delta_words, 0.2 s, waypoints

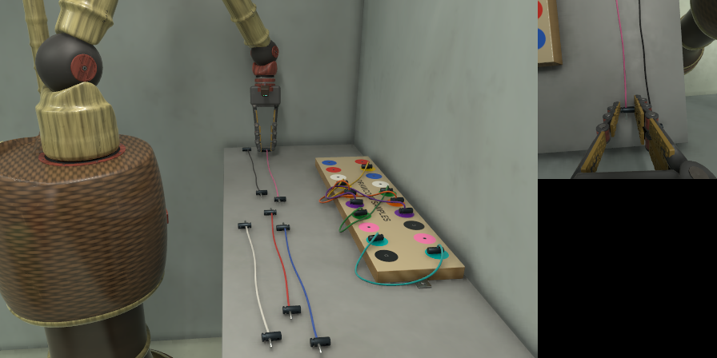R -10 437 1370, 1 98 -19, -100 0 -5, 28. Base. Camera 475, 0 37 93, 100 0 0

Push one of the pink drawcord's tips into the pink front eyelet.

R right 1 up 23 near 10 tipaway 0 close 2 B500500500
